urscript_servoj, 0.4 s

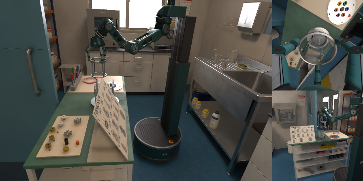R joints -28 61 76 -23 -101 -156, 612 233 323, 0 0 -100, -99 14 0, 106, tips 0 -62 153, 53 31 153, -52 30 153. Torso joints 688. Base. Camera 597 1453 655, -20 -88 -43, -98 19 5
servoj([-0.4854, 1.0656, 1.3186, -0.3983, -1.7689, -2.7191])
rq_move(72)
set_thumb([0.000, -0.062, 0.153])
set_index([0.053, 0.031, 0.153])
set_middle([-0.052, 0.030, 0.153])
set_torso([0.688])
set_base([0.000, 0.000, 0.0000])

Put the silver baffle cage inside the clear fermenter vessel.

servoj([-0.6052, 1.0211, 1.3450, -0.4434, -1.7741, -2.6626])
rq_move(97)
set_thumb([0.000, -0.045, 0.152])
set_index([0.031, 0.018, 0.151])
set_middle([-0.030, 0.017, 0.150])
